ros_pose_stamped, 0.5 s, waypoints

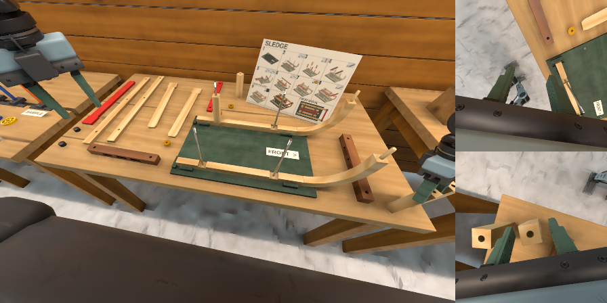R 452 -487 120, -33 -18 -93, -50 87 0, 54. L 420 384 310, 0 0 -100, 77 -64 0, 52. Base. Head 10 52. Camera 198 13 514, 60 11 -79, 18 -98 0
right_pose: {position: {x: 0.4523, y: -0.4871, z: 0.1202}, orientation: {x: 0.252, y: -0.948, z: 0.048, w: 0.186}}
right_gripper: {position: 0.0542}
left_pose: {position: {x: 0.4202, y: 0.3836, z: 0.3100}, orientation: {x: 0.906, y: 0.423, z: 0.001, w: 0.002}}
left_gripper: {position: 0.0517}
base: {forward: 0.0000, left: 0.0000, turn_left: 0.000}
head: {pan: 0.178, tilt: 0.910}

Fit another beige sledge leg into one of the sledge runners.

right_pose: {position: {x: 0.4531, y: -0.4866, z: 0.1206}, orientation: {x: 0.252, y: -0.949, z: 0.048, w: 0.182}}
right_gripper: {position: 0.0000}
base: {forward: 0.0001, left: 0.0000, turn_left: 0.000}
